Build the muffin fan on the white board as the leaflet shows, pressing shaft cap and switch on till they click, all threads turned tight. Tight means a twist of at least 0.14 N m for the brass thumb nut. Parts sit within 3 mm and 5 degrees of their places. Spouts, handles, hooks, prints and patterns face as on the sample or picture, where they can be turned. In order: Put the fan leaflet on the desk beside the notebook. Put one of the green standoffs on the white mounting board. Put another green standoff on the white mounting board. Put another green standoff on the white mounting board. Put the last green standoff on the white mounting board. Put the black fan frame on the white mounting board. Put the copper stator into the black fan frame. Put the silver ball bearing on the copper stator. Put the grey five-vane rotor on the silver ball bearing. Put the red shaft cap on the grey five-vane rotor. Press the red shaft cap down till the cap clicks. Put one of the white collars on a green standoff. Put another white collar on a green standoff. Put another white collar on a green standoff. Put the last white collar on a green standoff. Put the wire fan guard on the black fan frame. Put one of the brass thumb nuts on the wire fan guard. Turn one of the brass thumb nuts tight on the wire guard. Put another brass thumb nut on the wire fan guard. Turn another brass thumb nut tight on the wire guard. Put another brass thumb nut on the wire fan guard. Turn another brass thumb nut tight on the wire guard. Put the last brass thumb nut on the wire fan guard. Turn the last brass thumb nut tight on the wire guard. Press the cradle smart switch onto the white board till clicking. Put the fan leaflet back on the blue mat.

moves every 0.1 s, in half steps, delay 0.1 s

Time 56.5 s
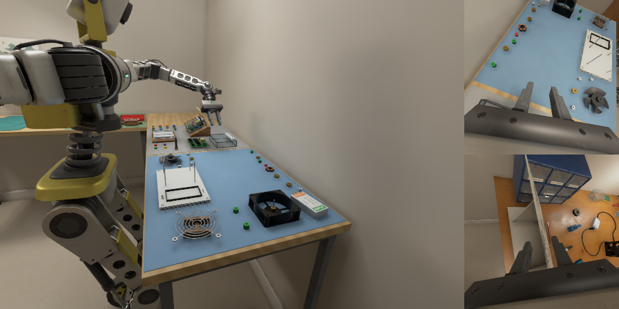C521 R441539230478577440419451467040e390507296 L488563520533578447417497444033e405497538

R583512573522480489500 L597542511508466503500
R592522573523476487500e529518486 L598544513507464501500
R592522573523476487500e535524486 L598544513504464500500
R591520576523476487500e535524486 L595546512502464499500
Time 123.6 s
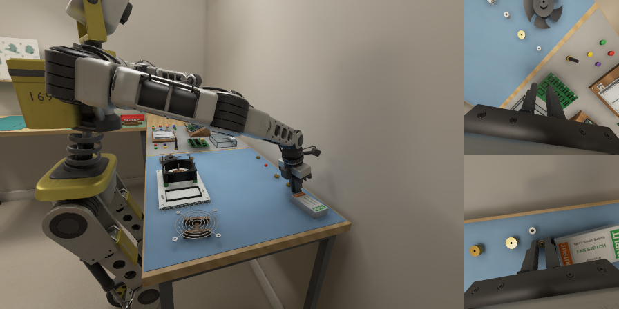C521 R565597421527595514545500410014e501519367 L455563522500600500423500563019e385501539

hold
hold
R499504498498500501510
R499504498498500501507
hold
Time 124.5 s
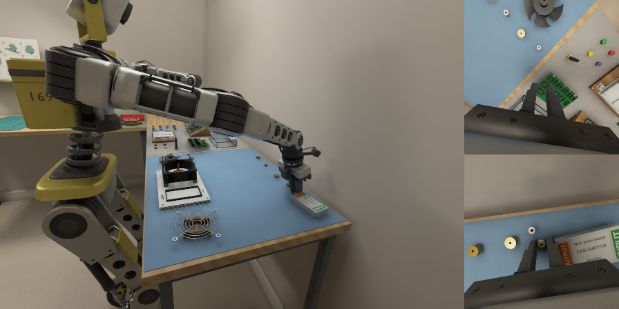C521 R565597421527596513545500410021e501520368 L455563522500600500423500563019e385501539

hold
R500500500
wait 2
R494486500
R482470503
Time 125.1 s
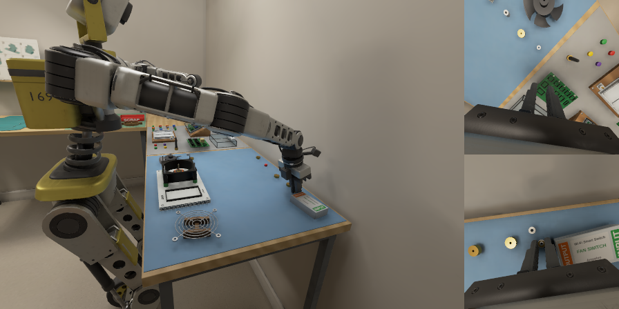C521 R565597421527596513545500410014e501520368 L455563522500600500423500563019e385501539

R453458506
R424456509500502500500
R408458511e506446457
R399462512501504502500e503456464
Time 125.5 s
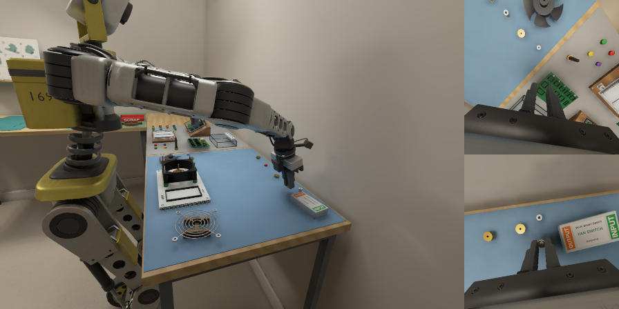C521 R556590422527595513544499410014e502512359 L455563522500600500423500563019e385501539

R397466513e502462473
R396472514499502503500e500472483 Le502502499
R396470514498502501500 L500498500
R396472514500504500500
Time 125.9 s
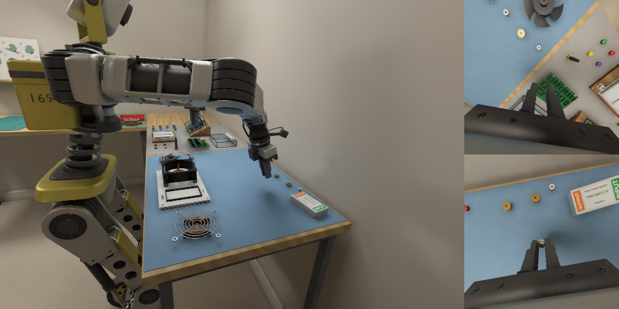C521 R532581426527595512542500409014e502502353 L455563522500600500423500563019e385500539

R396478514
R396478515
R396478514499502503500e500484528
R396480514498504501500
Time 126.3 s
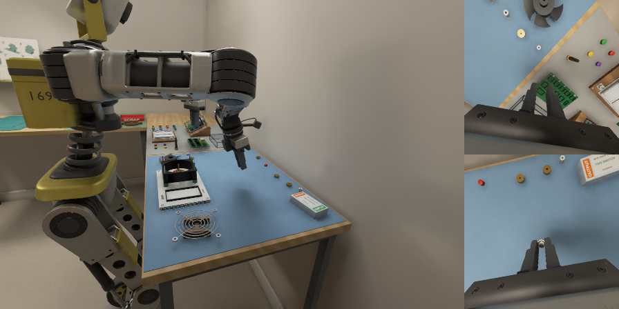C521 R512577428528595512541500409014e503500354 L455563522500600500423500563019e385500539

R396482514500504500500
R396484514
R395486512501502502500
R394488514498504501500e494496571
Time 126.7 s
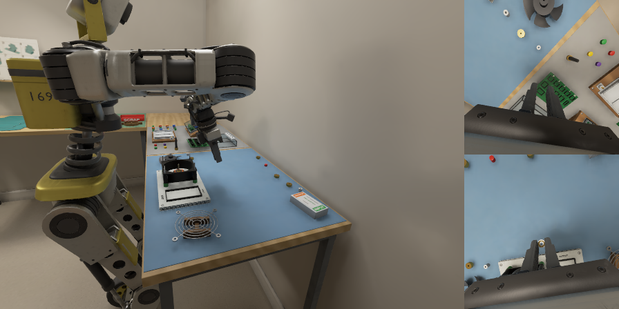C521 R490573432528595512539500408014e503498363 L455563522500600500423500563019e385500539

R394492514498504501500e488500582
R396498514e482506585
R406508512501502502500
R422514510500502500500
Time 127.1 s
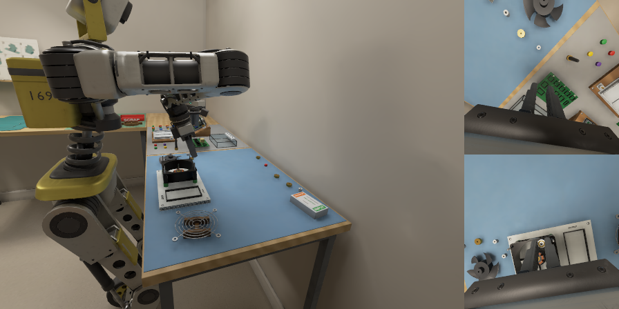C521 R467571435528595510537499407014e500499379 L455563522500600500422500563019e385500539

R453520506500502500500
R480524504
R496520501
R500514500
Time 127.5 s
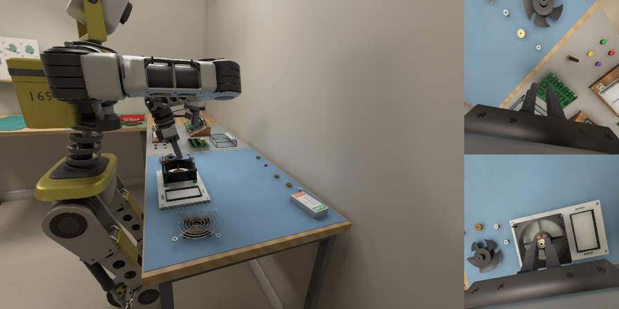C521 R456575437528595510536499407014e497503390 L455563522500600500423500563019e385500539

R500508500
R500506500
hold
hold
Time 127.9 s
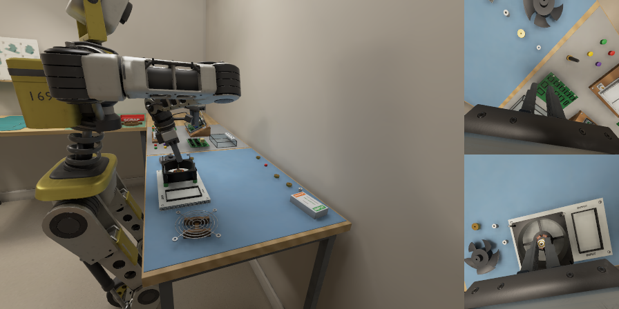C521 R456577437528595510536500407014e497505390 L455563522500600500423500563019e385500539

hold
R500506500
R497512499
R497514499
R498514501
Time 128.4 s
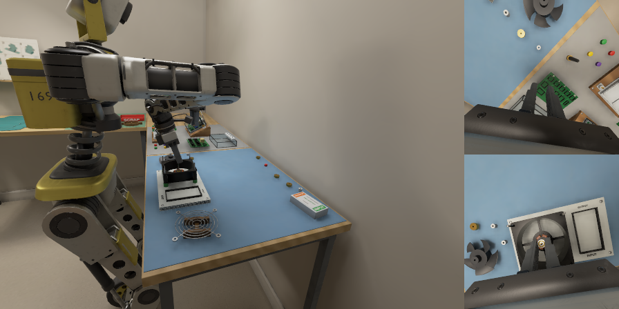C521 R456578437528595510536500407014e496506391 L455563522500600500422500563019e385500539

hold
hold
hold
R500496500
R502488499
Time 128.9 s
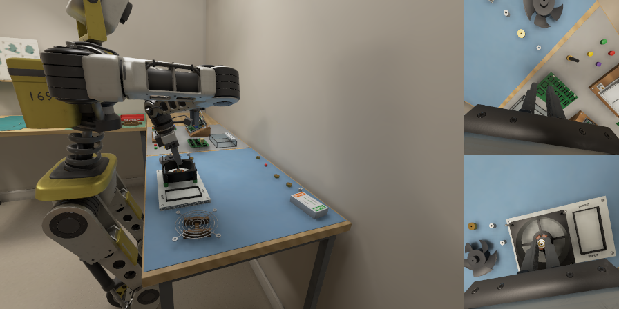C521 R455579437528595510536499407014e496506391 L455563522500600500422500563019e385500539

R504486500
R503488501
hold
hold
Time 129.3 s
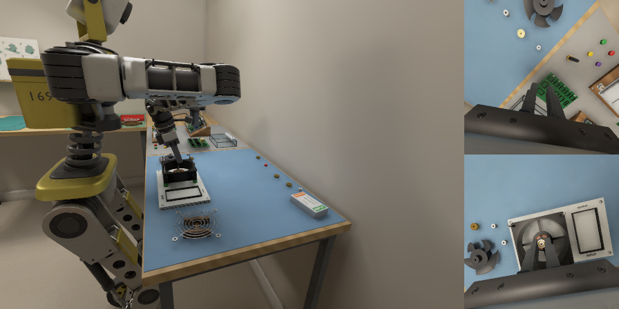C521 R456577437528595510536500407014e497505390 L455563522500600500422500563019e385500539

hold
R495506498
R490512497
R493516499
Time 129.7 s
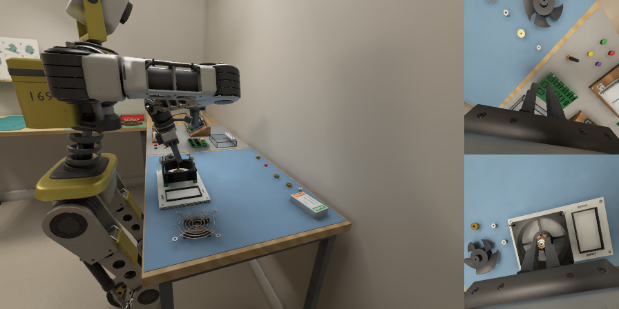C521 R455578436528595510536500407014e497505390 L455563522500600500422500563019e385500539

R498514501
R500510500
hold
hold
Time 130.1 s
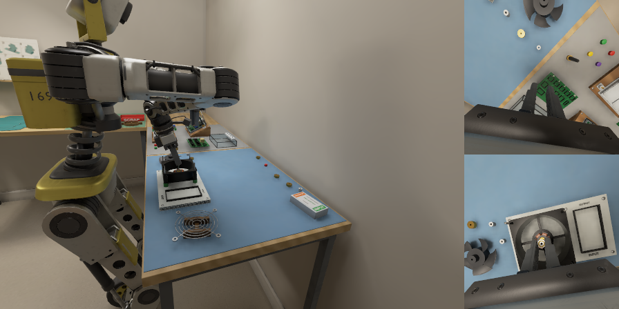C521 R455580436528595510536500407014e496507391 L455563522500600500423500563019e385500539

hold
R500514500
R500526500
R500530500
R500528500e499510503
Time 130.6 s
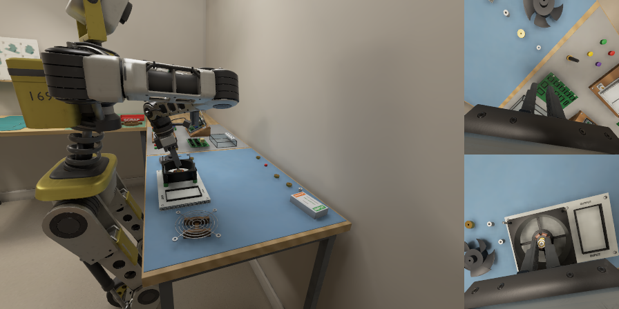C521 R454582436528595510536500407014e496509392 L455563522500600500422500563019e385500539

R502526499e497508503
R503524501
R503522501
R503522501
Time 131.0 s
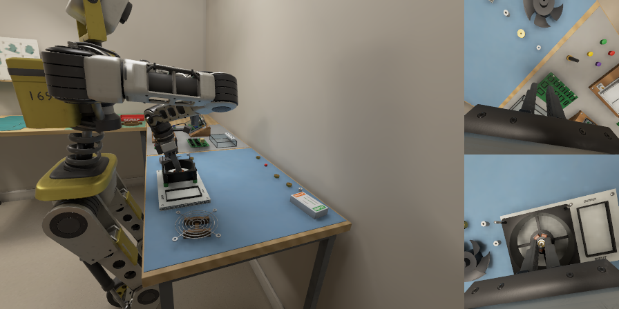C521 R455587436528595510536500407014e495511392 L455563522500600500422500563019e385500539

hold
hold
hold
hold
R502512499 L495500487497504503519
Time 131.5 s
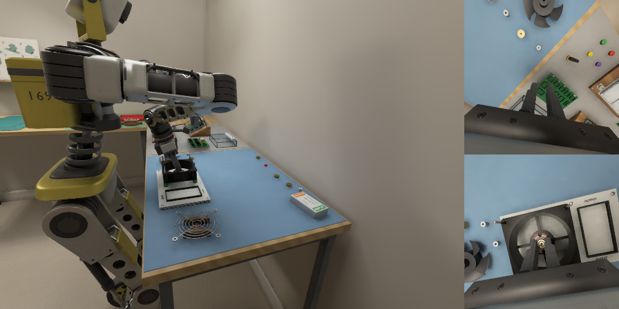C521 R455587436529595511535500406014e495511393 L455563522500600500422500563019e385500539

R500504500499500503511 L486502469495506509500
R500502500 L471512443491512514500
R500498500 L460524421486516519500
R500482500 L454532413482518520500
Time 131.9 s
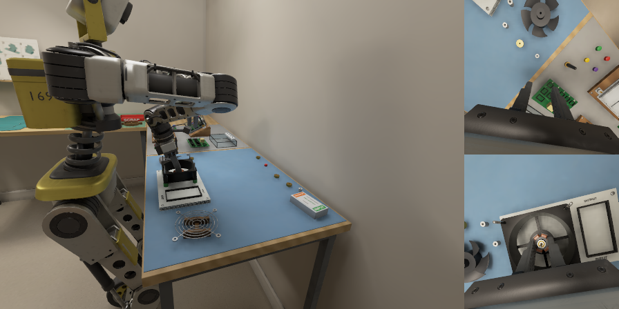C521 R455587436528595510535500406025e495511392 L451565515495600497426498567038e386500539

R504462499 L454536411482520520500
R519438493 L451540410482520520500
R538422483500502500500e511470478 L454544411481518518500e543506500
R558426468500504500500e528438424 L459542419481516516500
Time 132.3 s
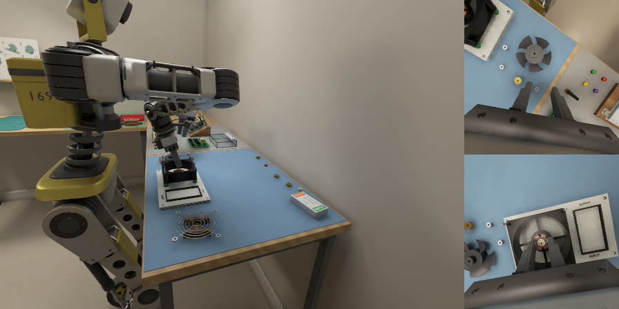C521 R456579436528595510535500406025e497506390 L441572497478597487437496577038e392502540

R575440455499506503500 L465540434484514513500
R585452449501508502500 L475534454488510509500
R585466443500508500500 L485526474493504505500
R584472436500508500500 L496514491
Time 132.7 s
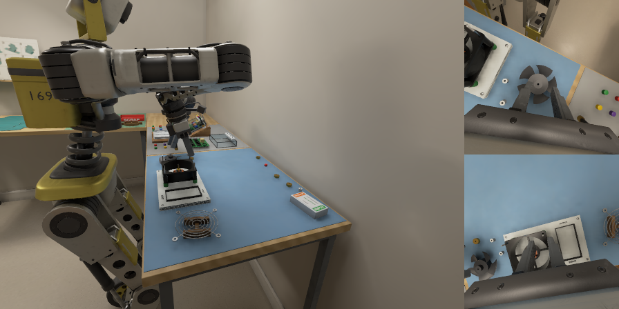C521 R471566427528596509531500405025e502495370 L433581482467592479445499584038e401504539

R580478431498508501500 L499510498498500501500
R579484428500508500500e480488381
R577488422499508498500
R571490418499508498500
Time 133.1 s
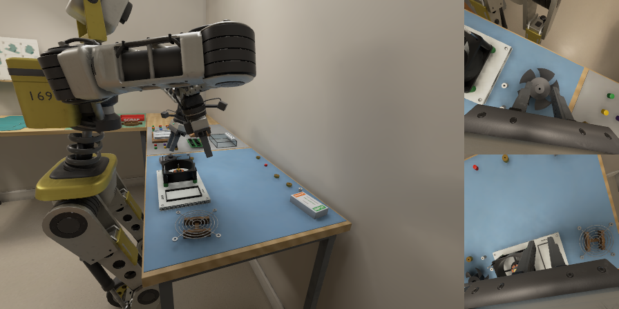C521 R488561412528596508526500403025e500492343 L433583481466591477445500584038e402505539

R567494413500508500500
R561496411500508500500
R557498406500510500500e438512404
R552502404497510499500e435514414
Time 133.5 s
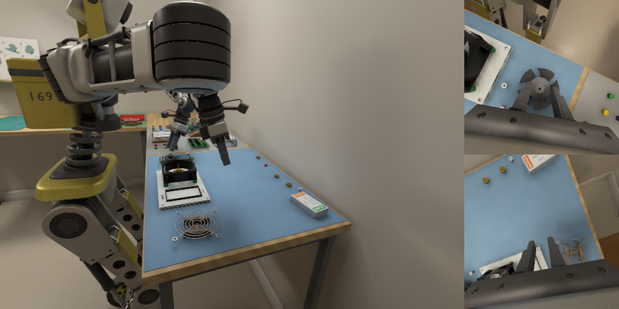C521 R502559394528596506520501402025e490494319 L433583481466591477445500584038e402505539

R547504402499508498500e430522420
R542508401500508500500 Le502500499
R536510402500508500500
R527512416498506501500
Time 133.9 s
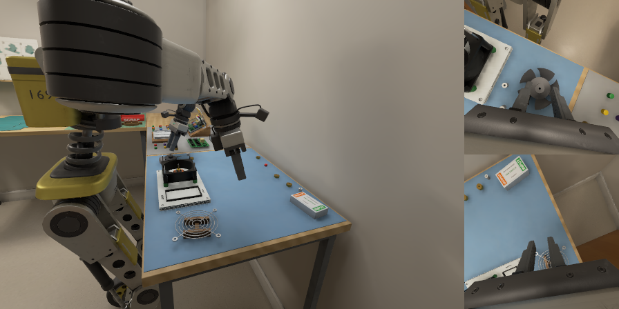C521 R512560373529596505514501401025e474498302 L433583481466591477445500584038e402505539

R520510436499504498500
R512512461
R506510478
R501506493498502501500
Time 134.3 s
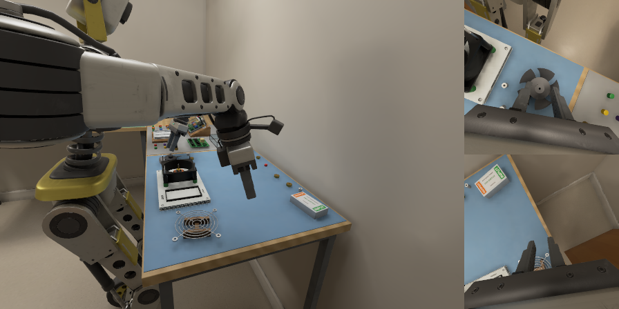C521 R516562358530595504511500401025e463502295 L433583481466591477445500584038e402505539

hold
hold
R500500500
L500502500
L499510498
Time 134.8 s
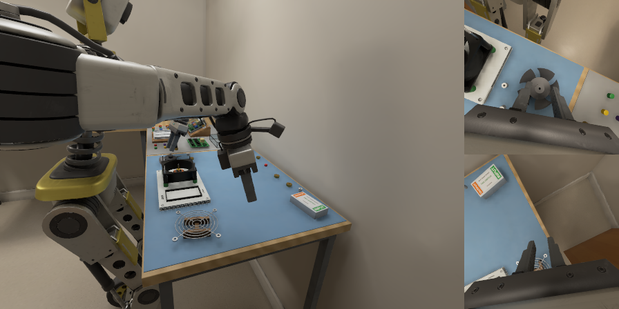C521 R516563357529596503510500400025e463503295 L433583481466591477445500584038e402505539

L499520498
L500530500
L500534500
L499530498
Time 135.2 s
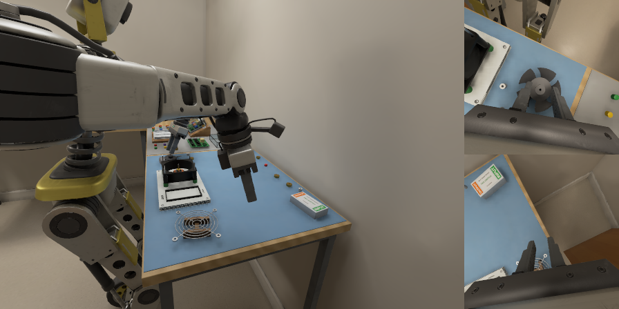C521 R516563357529596503510500400025e463503295 L433587481466591477445500584038e404507538

L500520500
L500510500
hold
hold
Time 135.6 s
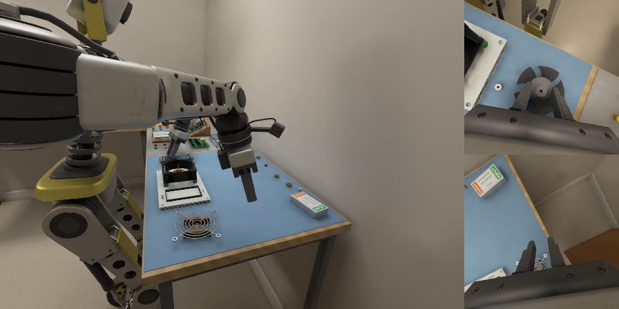C521 R516563357529596503510500400025e463503295 L433592481466591477445500584038e405509538

L500500500502500499462
hold
hold
hold
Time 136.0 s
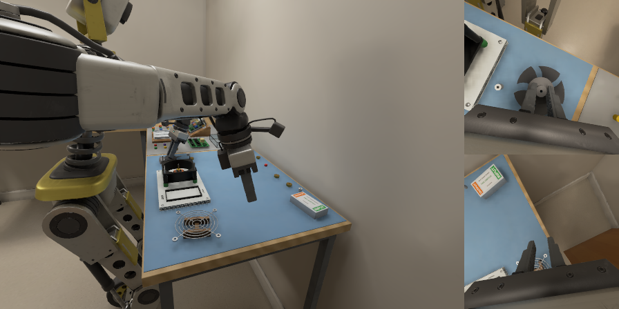C521 R516563357529596503510500400025e463503295 L433592481466592478445500584019e405509538

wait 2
L502482499
L504462494
L511440478500494500500
L519426460500490500500
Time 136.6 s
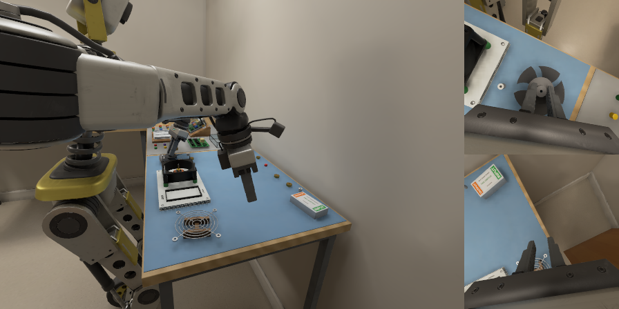C521 R516563357529596503510500400025e463503295 L433588480467592478445500584019e404507538

L527422444500486500500
L533430433500482500500
L538440422500478500500e569472479
L540450417500478500500
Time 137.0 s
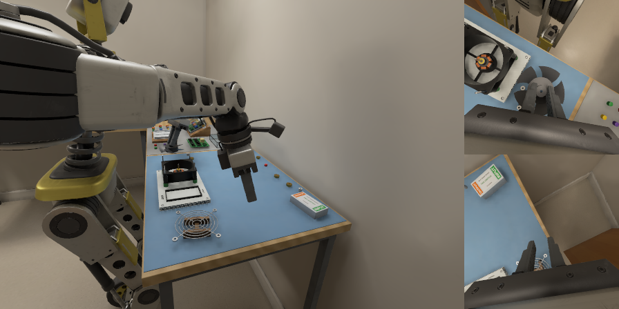C521 R516563357529596503510500400025e463503295 L438572469469592475437500578019e411503537

L542460412500476500500
L546470411498474501500
L546488411498474501500e580490453
L543508414498476501500
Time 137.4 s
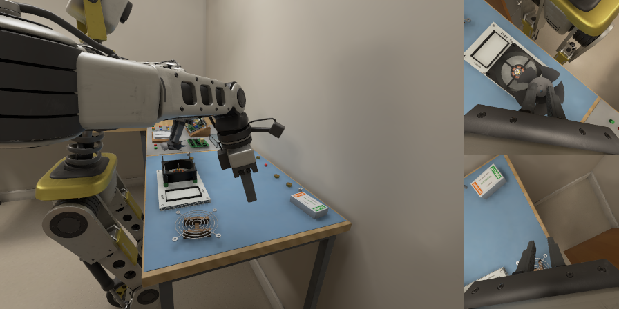C521 R516563357529596503510500400025e463502295 L448563448474592470423499564019e433498526

L533532433499482498500
L522548457497488499500
L510548481
L502536495500498500500
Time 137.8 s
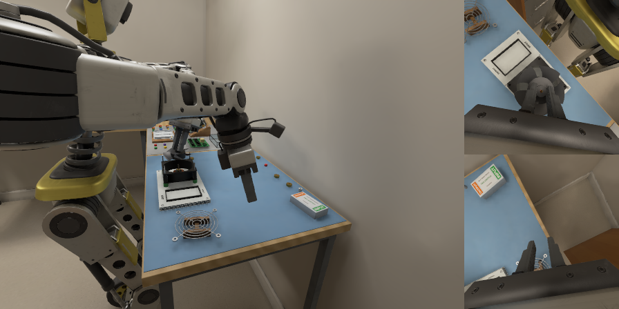C521 R516563357529596503510500400025e463502295 L454569436478592467416500555019e441501520

L502522499
L500512500
L501506502
L500504500
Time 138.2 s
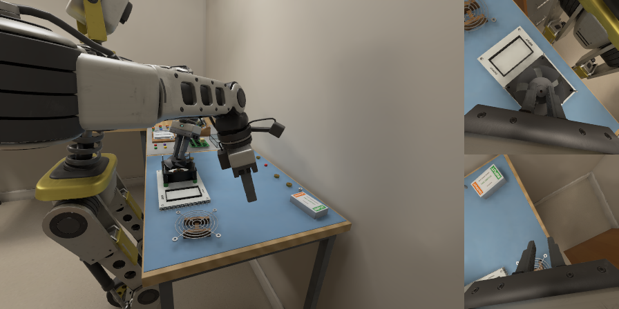C521 R516563357529596503510500400025e463502295 L454574435478592466416499554019e442504519

L500504500
hold
hold
hold
